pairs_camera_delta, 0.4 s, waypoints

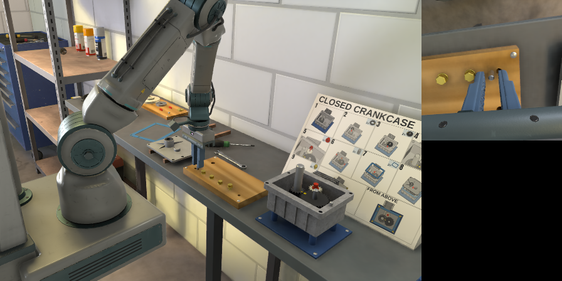R -41 70 1164, -3 91 40, -61 -33 72, 17. Base. Camera 582, 2 -91 -40

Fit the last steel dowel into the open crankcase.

position x=-1 y=+4 z=+1 rotation rx=+0.1 ry=+0.3 rz=-0.6 grip=-15 | base forward=+0 left=+0 turn_left=+0.0
